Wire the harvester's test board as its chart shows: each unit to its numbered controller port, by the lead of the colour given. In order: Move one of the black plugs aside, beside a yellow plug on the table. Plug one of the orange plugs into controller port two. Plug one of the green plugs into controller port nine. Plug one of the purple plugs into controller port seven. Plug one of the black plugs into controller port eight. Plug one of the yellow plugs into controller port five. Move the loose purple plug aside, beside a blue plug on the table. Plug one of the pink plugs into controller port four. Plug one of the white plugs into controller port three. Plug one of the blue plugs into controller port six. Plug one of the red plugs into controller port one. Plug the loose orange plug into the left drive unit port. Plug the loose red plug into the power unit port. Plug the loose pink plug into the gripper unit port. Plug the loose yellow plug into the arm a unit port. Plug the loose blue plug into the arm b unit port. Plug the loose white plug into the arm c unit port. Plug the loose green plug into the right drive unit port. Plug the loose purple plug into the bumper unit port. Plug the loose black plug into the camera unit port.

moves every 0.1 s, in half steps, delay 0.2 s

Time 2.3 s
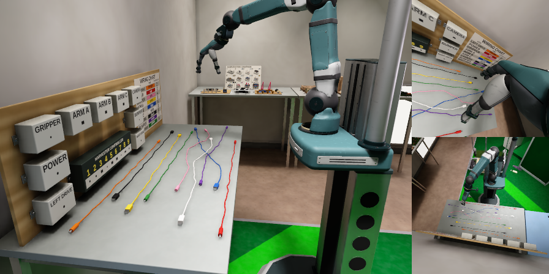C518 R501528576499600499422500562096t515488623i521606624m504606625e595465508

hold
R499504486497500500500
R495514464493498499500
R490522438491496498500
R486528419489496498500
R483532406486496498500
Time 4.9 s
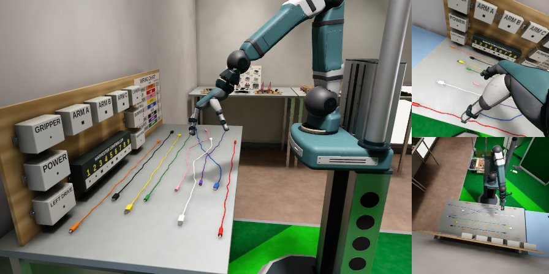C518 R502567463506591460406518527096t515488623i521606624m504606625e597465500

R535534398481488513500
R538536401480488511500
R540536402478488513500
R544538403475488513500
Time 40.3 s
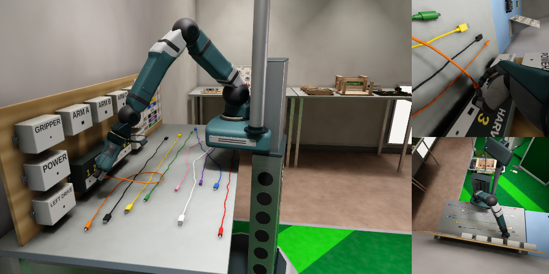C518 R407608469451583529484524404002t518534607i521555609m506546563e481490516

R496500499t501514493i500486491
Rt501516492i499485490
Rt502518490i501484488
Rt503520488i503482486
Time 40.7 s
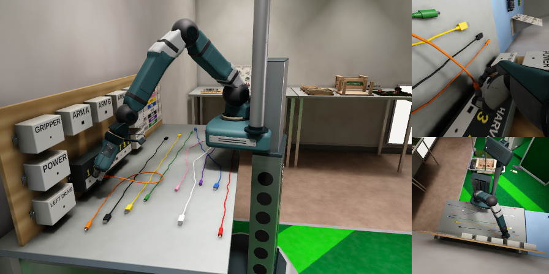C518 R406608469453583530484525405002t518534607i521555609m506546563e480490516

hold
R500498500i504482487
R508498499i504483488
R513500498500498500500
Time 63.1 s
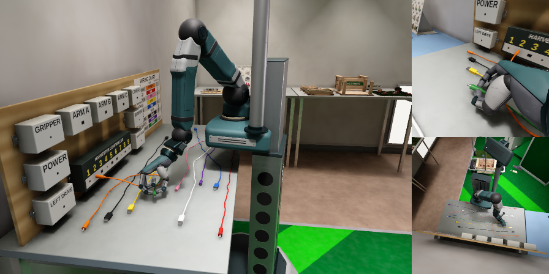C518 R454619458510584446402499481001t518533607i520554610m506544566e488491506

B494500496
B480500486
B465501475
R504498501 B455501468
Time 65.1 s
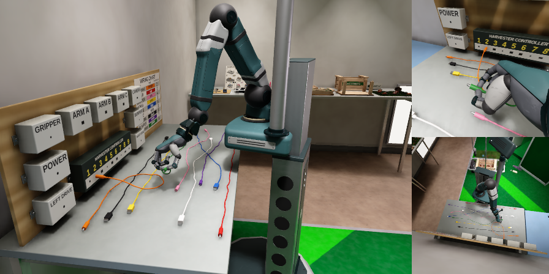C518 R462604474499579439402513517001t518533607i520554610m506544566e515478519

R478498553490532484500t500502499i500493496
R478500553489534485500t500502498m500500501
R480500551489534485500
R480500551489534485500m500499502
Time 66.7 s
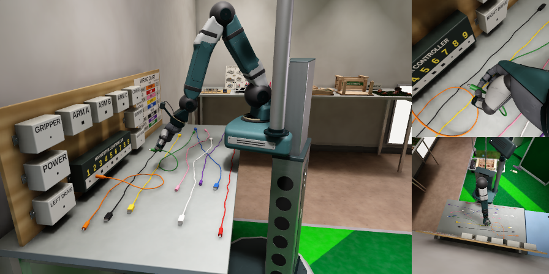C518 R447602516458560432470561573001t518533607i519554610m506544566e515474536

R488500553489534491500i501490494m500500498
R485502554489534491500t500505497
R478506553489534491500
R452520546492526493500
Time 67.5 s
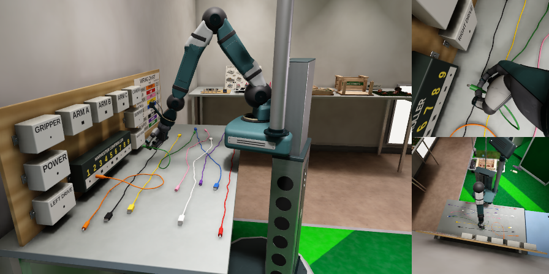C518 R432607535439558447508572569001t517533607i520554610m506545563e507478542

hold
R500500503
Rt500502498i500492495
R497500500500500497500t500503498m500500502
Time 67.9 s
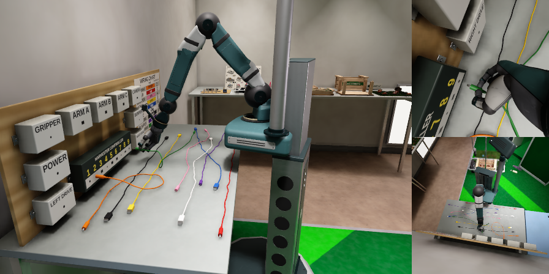C518 R426609537439558447508572569001t517533607i520554610m506545563e501482543

R486498504502498486500t501505496i502490493
R474496506503494479500t501508495i503487492
R471498506502496483500t501509495i503487491m500501500
R478498504m500500499
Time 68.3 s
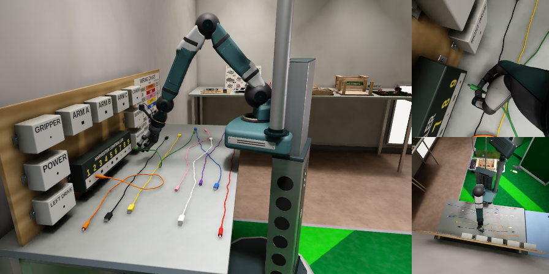C518 R424609537443563447512570570001t518533607i518554610m506545564e500482543

R485498503500500497500t501508495i503487492
R487498502500502497500m500500499
Rt501508495
Rt501510494i503486491
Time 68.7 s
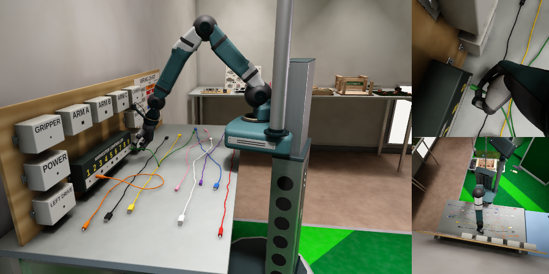C518 R420609538448567447516569571001t517533607i519554610m506545563e498484544

Rt502512493i504484489
Rt502514492i504483488
Rt503516490i505480485
R492500501499504502500t503518489i505479484
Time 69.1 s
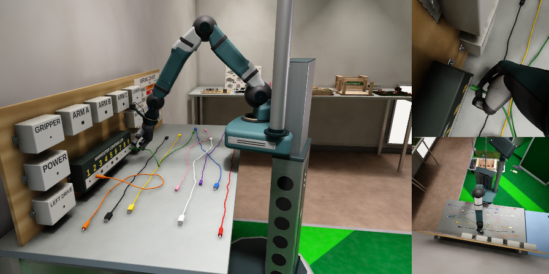C518 R419609538448567447517569570001t517534607i519554610m506545563e498484544

R487500499497510503500
R484498500496512502500
R484494500496514502500
R483494501495514503500
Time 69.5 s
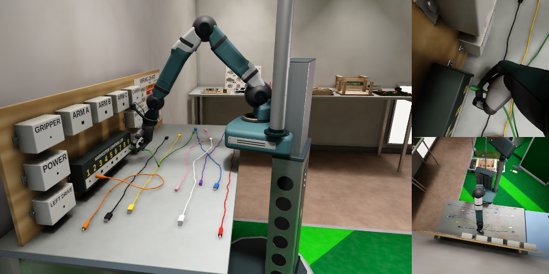C518 R418609538445565448519570568001t515534607i519554610m506545563e497485544

R480496501495512503500
R481494497497508503500
R487494497497504503500
R489496501
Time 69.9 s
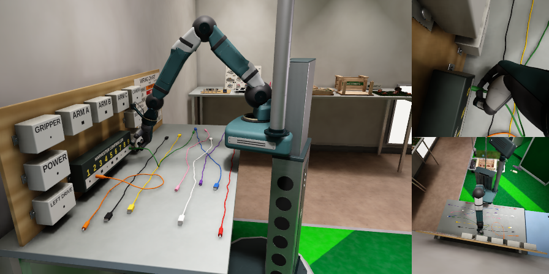C518 R417609538440563451525573564000t515534607i519554610m506545563e497485544

R488498505502500501500
R489496504
R489496501500500500500
hold
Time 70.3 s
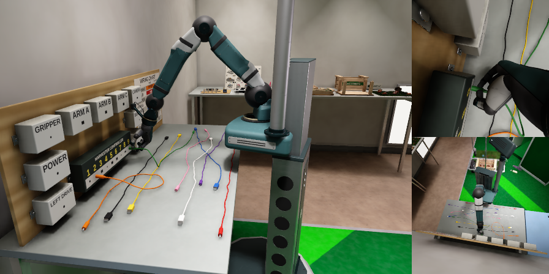C518 R417609538439563452525573564000t515534607i518554610m506545563e497485544

hold
R496498502
R503498500500500500500
R506500500
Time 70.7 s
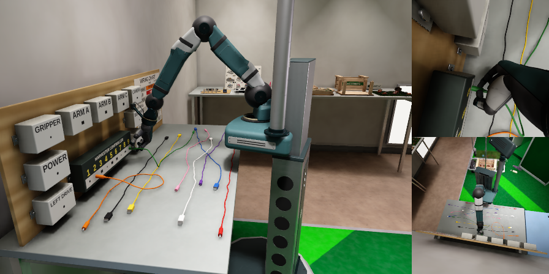C518 R417609538440563452525573564000t515534607i518554610m506545563e497485544

R506500500
Rt505518488
R504498501
hold
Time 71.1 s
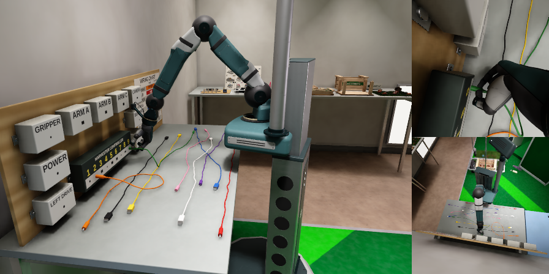C518 R417609538440563452525573564001t516534607i519554610m506545563e497485544

hold
R502500501500500500500t503514491i504484488
R499500502t501505498i501494497
Rt500499500i500501500
R502498501t500496500i500503500
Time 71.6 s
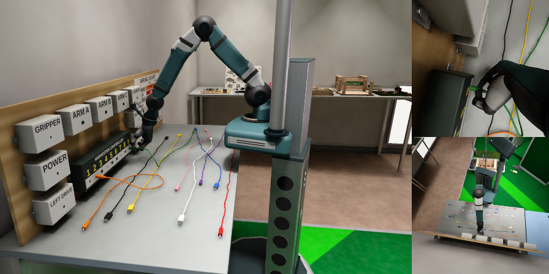C518 R417609538440563451525573564001t517534607i519554610m506545563e498485544

R505494504t500495500i499505500
R512488508t500491500i499513498m500499505
R525478511t501496499i499510498m500499506
R536468513502500501500t501500499i500506498m500500506
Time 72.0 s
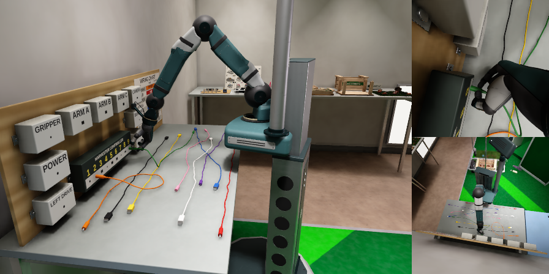C518 R418608539440564452525573564007t516529608i518558610m506545563e499483544

R549462508505488507500t501500499i500504499m500500506
R557460499509476511500i500502499m500500505
R553466491512470510500t500499500m500499504
R544476483512468510500
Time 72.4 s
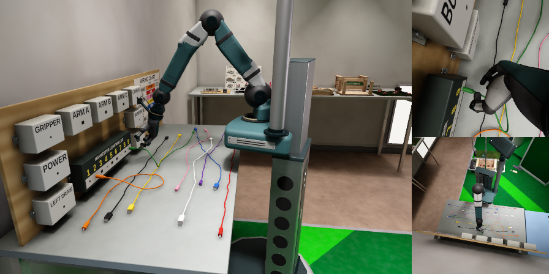C518 R425602541440563451521572566013t517527607i518566608m506544570e506478545

R537482479512466510500m500500501
R532482478514466512500
R527484475514468512500
R518488473515468510500
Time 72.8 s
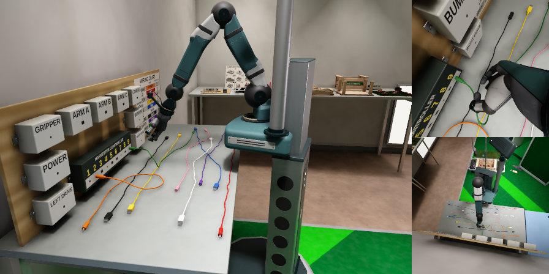C518 R436596537447563444499566575015t517526607i518568607m506543574e517472544

R509492471515468510500
R505496470515468510500
R501496469514468512500
R498496469515468513500
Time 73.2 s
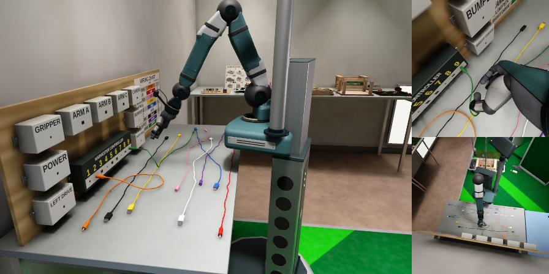C518 R440593531457566438472555579015t517526607i517568607m506544574e522470543

R499496467515468513500
R501496469516470512500
R501496469516470512500
R499496467515470513500
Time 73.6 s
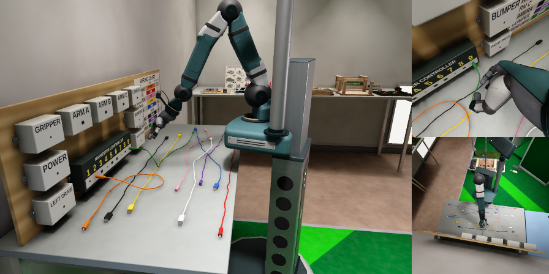C518 R440592526465569437451544576015t517526607i517568607m506544574e522470541

R499496467515470513500
R502496467518470513500
R502496467518470513500
R501496469517470514500
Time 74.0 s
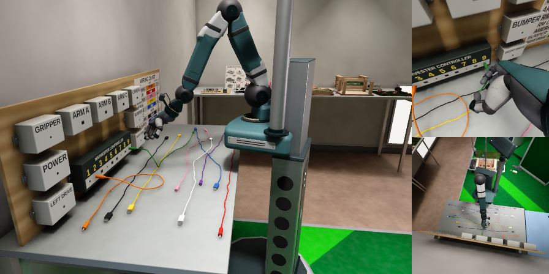C518 R441592519473574439432530567015t517526607i517568607m506544574e521470540

R499496467517472514500
R502496467517472514500
R503496466518472516500
R502496470517474514500
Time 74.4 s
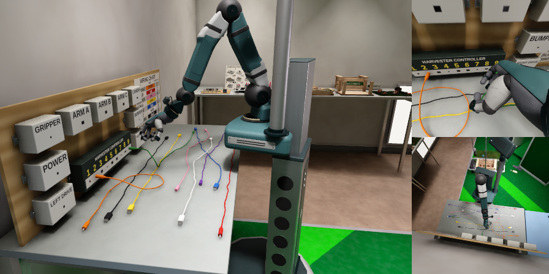C518 R441591513478580444416514553015t517526607i517568607m506544574e521471538

R501498480511484509500
hold
hold
hold
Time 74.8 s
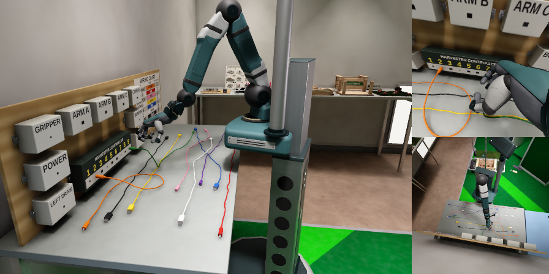C518 R441591508479584450407500538015t517526607i517568607m506544574e520471536

B500500503
B500500514
B500500529
R500500497 B500500544
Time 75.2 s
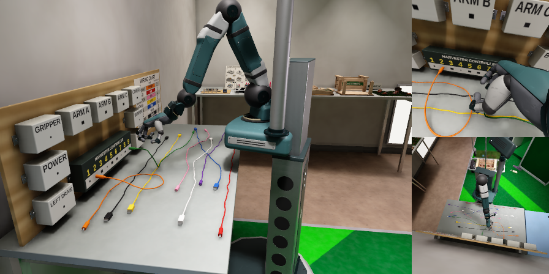C518 R441591507480584449407500537015t517526607i517568607m506544574e520471536

B500500556
R501500498 B499500565
R501500498500500500500 B499500570
B500500573
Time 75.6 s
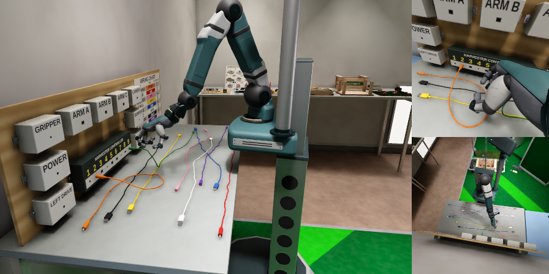C518 R447591489487584447403500524015t517526607i517568607m506544574e521471530

B500500572
B499500567
B499500558
R502498501 B499500548
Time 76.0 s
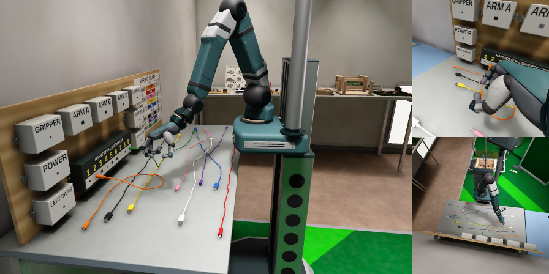C518 R460591465499584445400500502015t517526607i517568607m506544574e523471521

B499500535
B499500519
R499500502 B497500504
B487500489
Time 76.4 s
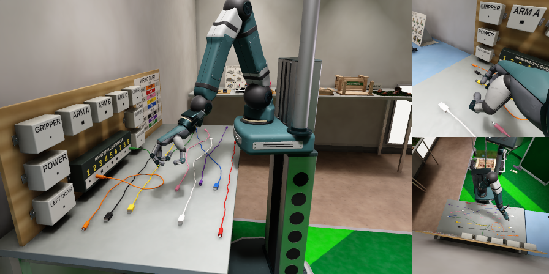C518 R470591452506584446401500489015t517526607i517568607m506544574e526471515

B474501477
B460501471
R503498503 B450501465
B443502457
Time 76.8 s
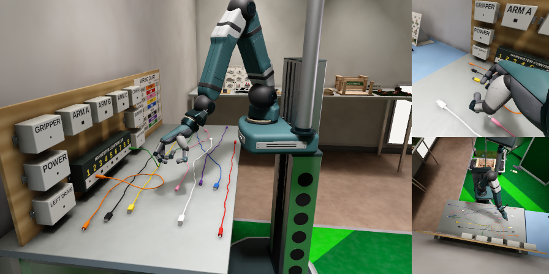C518 R474591459502584445400500496015t517526607i517568607m506544574e535471517

B440502451
B440502451
B444502454
B453501460
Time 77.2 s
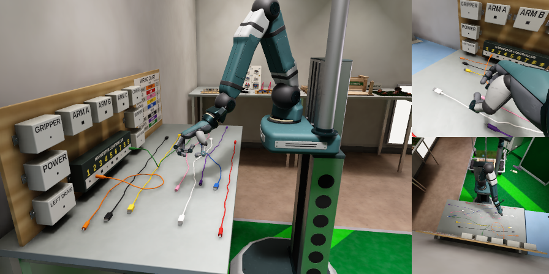C518 R487591471495584446400500509015t517526607i517568607m506544574e552471521

B464501470
B477500482
R498500499 B491500494
R498500499
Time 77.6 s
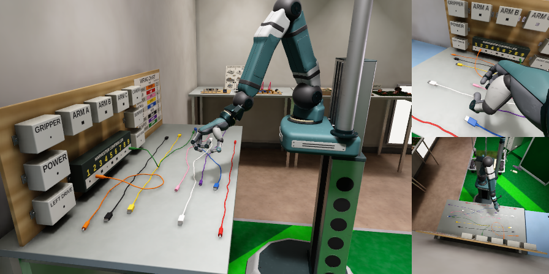C518 R499591480489584447402500520015t517526607i517568607m506544574e571471523

hold
hold
hold
hold
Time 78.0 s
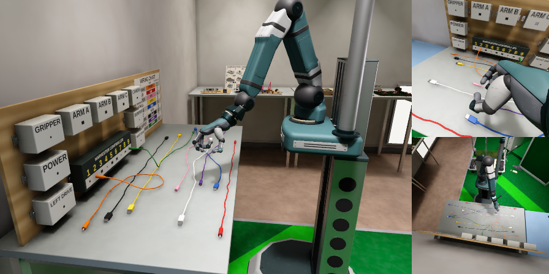C518 R500591480489584447402500520015t517526607i517568607m506544574e573471522

hold
R500500500
hold
hold
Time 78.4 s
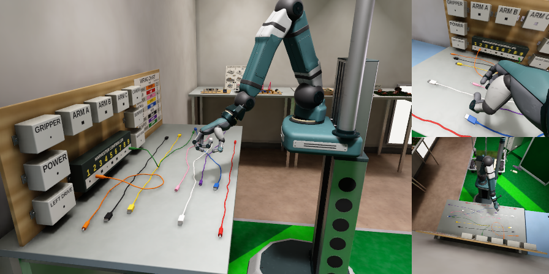C518 R500591480489584447402500520015t517526607i517568607m506544574e573471522

R499520510500502500500
R496542520500506500500
R492562530500508500500
R490572536500508500500
R492578540500510500500
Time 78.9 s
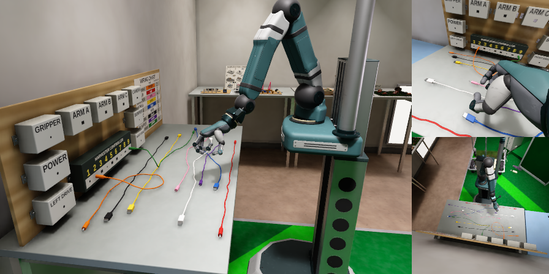C518 R499597483488584447403500523015t517526607i517568607m506544574e565475520

R490578542500510500500
R493566536500508500500
R495550527500506500500
R497528516
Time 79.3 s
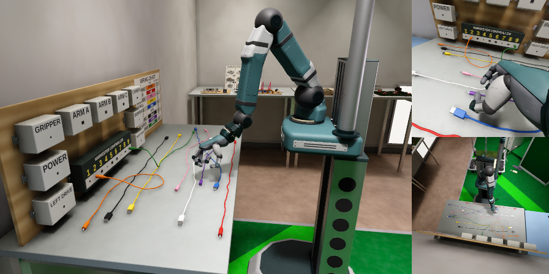C518 R497613491484584448404500529015t517526607i517568607m506544574e550486518

R498510509
hold
R500498503500500500500
hold
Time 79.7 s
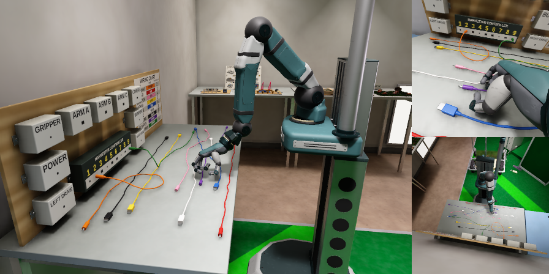C518 R497618493483584448405500531015t517526607i517568607m506544574e546489518

R500500500
R495504490500498500500t500501499i500499500
R488510474500494500500t500504499i500497499m500500499
R486520467500494500500t500501500i500499500m500500501
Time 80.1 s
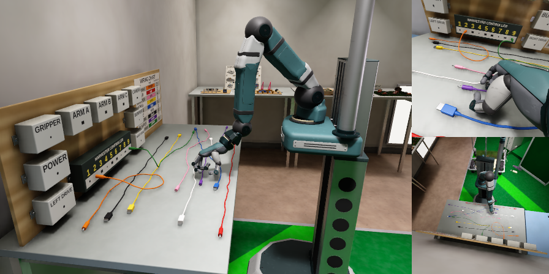C518 R497618493483584448405500531015t517526607i517568607m506544574e546489518

R486526470500494500500t500503499i500498499m500500499
R491526479t500502501i500498501m500500501
R497520492t500501500i500499500m500500499
R498512499t500502499i500497499m500500498
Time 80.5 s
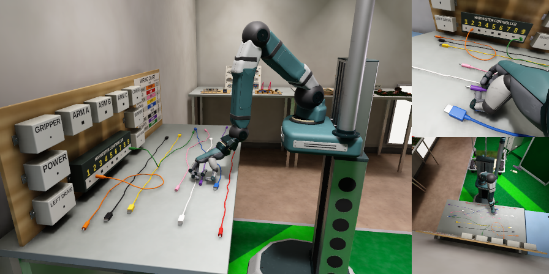C518 R494623487485584448404500527011t517529606i517566607m506544574e543493515

Rt500499500i500499500m500500501
R502504501t500502499i500498500m499500500
Rt500502500i500497500m500500497
Rt500504499i500496499m500500497
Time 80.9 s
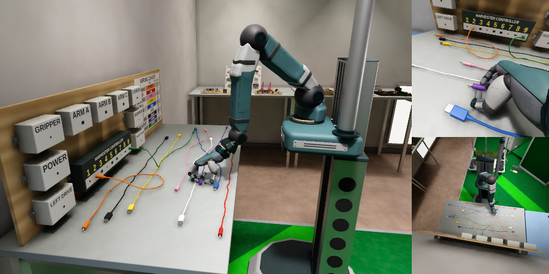C518 R493625487485584448404500527009t518530606i518564607m506543573e541495514

Rt501504499i501495499m500500497
Rt501504499m500500497
Rt500503499i500496499m500500497
Rt500503500m500500497
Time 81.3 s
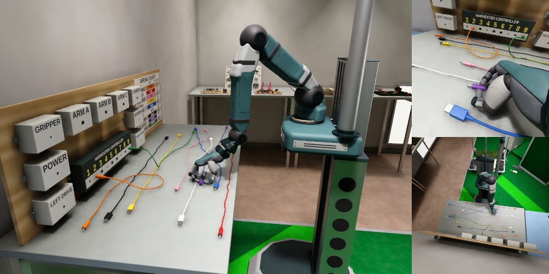C518 R493625487485584448404500527003t518534605i518561606m506543570e541495514

Ri500497500m500500497
Ri500497500m500500497
Rt500503499i501496500m500500497
Rm500501498
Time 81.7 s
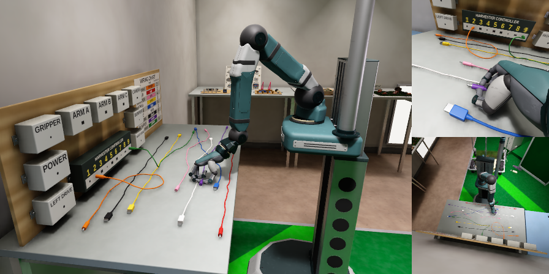C518 R494625487485584448404500527001t518536605i518559606m506544566e541495514

Rt500504498i501496499m500501498
Ri500496499m500501499
hold
hold
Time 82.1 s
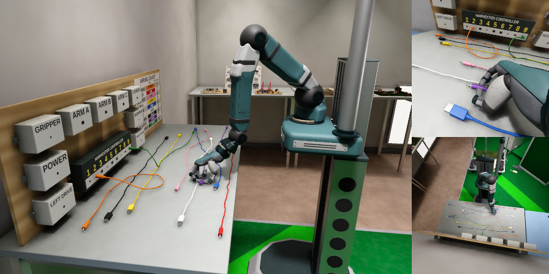C518 R494625487485584448404500527000t518536605i519558606m506545563e541495514

hold
hold
R501494498
R501480498
R499458502498502499500
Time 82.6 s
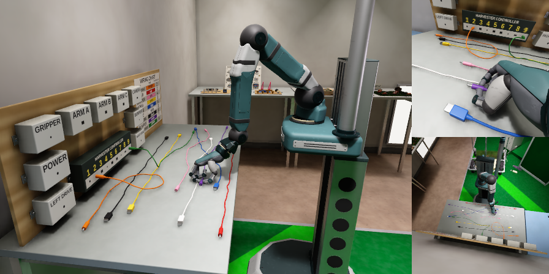C518 R494625487485584448404500527001t518536605i518558607m506545563e541495514

R490440505495508496500
R478444510489516491500
R467460517485524487500
R462474520482528484500
